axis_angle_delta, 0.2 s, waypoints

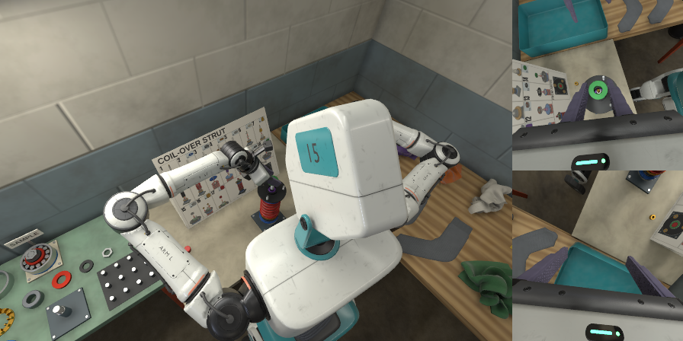R 361 -394 1028, 0 0 -100, 91 42 0, 128. L 375 -93 1091, -1 -57 -82, -100 1 0, 41. Base. Camera -60 246 1856, 52 -31 -80, -50 -87 2

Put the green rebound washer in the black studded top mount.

right position: 0.0 0.0 0.0
left position: 0.0 -0.2 -1.3; rotation: -0.78 -0.37 0.51 0.3; gripper: 3.0
base: 0.0 0.0 0.0
